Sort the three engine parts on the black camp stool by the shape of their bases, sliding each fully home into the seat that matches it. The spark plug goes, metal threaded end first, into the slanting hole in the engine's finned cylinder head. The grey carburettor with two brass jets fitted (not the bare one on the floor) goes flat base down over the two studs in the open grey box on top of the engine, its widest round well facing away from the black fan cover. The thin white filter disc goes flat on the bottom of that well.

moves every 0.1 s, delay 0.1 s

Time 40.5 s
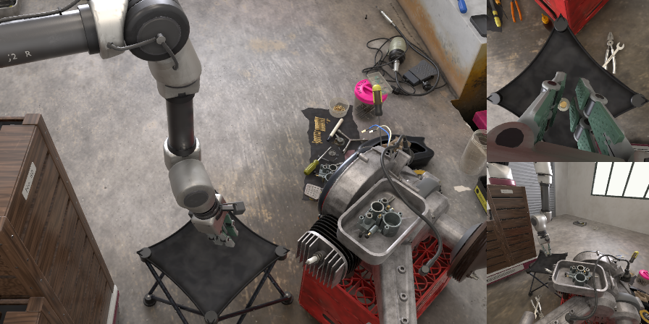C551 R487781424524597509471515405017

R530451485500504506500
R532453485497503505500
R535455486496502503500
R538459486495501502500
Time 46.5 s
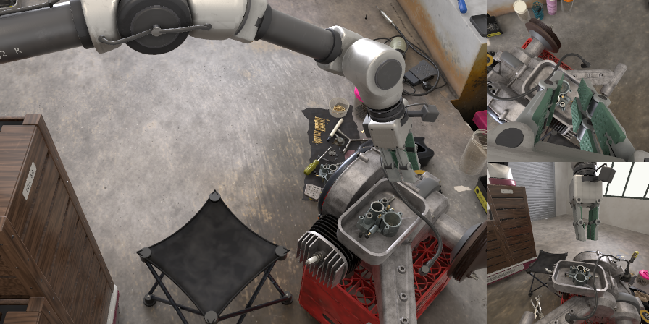C551 R577706416537591483457500410023

hold
hold
hold
hold
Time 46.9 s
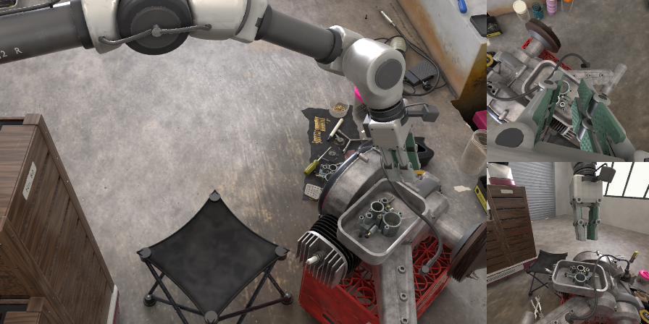C551 R578706416537591483457500410023

hold
hold
hold
hold
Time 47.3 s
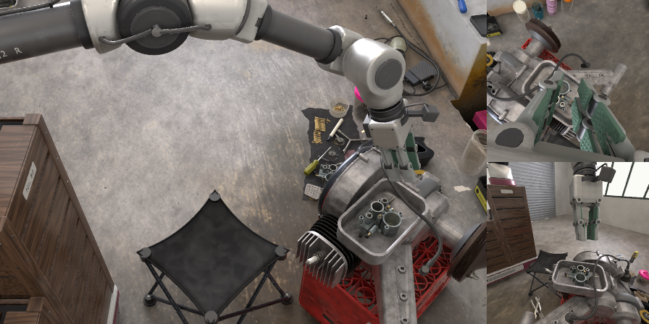C551 R578706416537591483457500410023

done
